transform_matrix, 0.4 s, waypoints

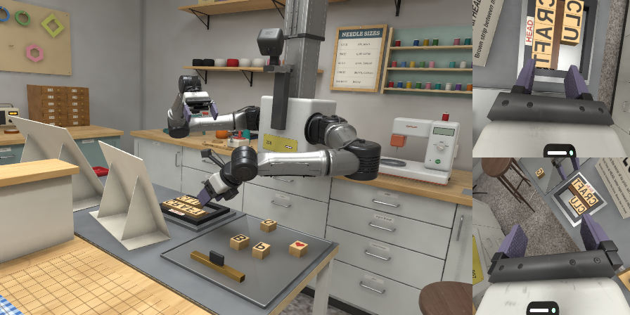R 471 -36 307, 11 77 -63, 98 -20 -8, 94. L 592 220 88, 16 -67 -72, -97 -24 0, 53. Base. Camera 1122 1004 409, -61 -77 -20, -79 61 6
right matrix: 0.191 0.975 0.109 0.471 0.606 -0.205 0.769 -0.036 0.772 -0.081 -0.630 0.307; gripper: 0.094
left matrix: 0.176 -0.971 0.164 0.592 -0.702 -0.240 -0.671 0.220 0.690 0.003 -0.723 0.088; gripper: 0.053
base: 0.000 0.000 0.000

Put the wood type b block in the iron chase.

left matrix: 0.141 -0.981 0.133 0.604 -0.695 -0.193 -0.692 0.348 0.705 0.005 -0.709 0.080
